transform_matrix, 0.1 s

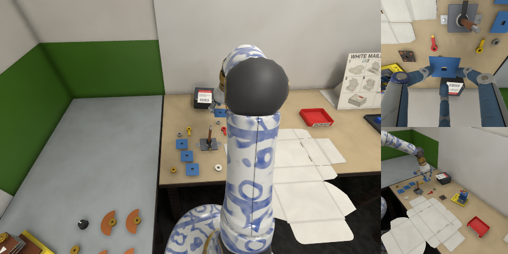R 572 -153 161, 29 -6 -95, 64 75 15, 42, tips 0 -33 146, 25 19 146, -19 11 144. Base. Head -15 47. Camera 17 131 691, 66 -17 -73, -26 -97 0
matrix: -0.711 0.639 0.293 0.572 0.654 0.754 -0.059 -0.153 -0.259 0.150 -0.954 0.161; gripper: 0.042; thumb: 0.000 -0.033 0.146; index: 0.025 0.019 0.146; middle: -0.019 0.011 0.144
base: 0.000 0.000 0.000
head: -0.258 0.822

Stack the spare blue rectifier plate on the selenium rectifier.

matrix: -0.736 0.614 0.287 0.539 0.629 0.776 -0.046 -0.116 -0.251 0.146 -0.957 0.170; gripper: 0.027; thumb: 0.000 -0.027 0.145; index: 0.020 0.011 0.144
